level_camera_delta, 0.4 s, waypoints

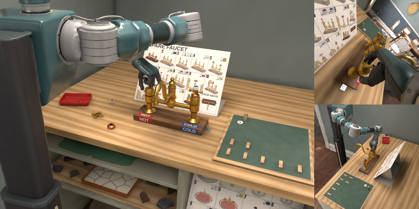R -24 510 1175, 0 100 -1, 94 0 -34, 48, tips 15 15 124, 24 78 126, 6 78 125, -10 40 66, -21 39 59. Base. Camera 1512, 1 45 89, 100 -2 0

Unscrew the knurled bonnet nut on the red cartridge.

R500500500500500500490t500505500i500495500m500496500r500500500l500500500 B500500500
